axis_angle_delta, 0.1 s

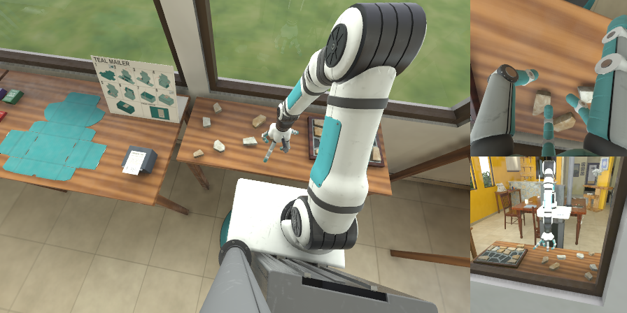R 450 71 79, 0 -1 -100, 61 79 -1, 66, tips 0 -41 147, 113 -36 130, 24 34 146, -24 33 147, -113 -37 129. Base. Camera 0 197 894, 38 7 -92, 17 -98 0

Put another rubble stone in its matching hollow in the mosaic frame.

position: -1.5 6.4 0.0; rotation: 0.21 0.07 -0.98 2.0; gripper: 6.6; thumb: 0.0 0.0 0.0; index: 0.1 -0.1 0.0; middle: 0.0 0.0 0.0; ring: 0.0 0.0 0.0; little: 0.0 0.1 0.0
base: 0.0 0.0 0.0
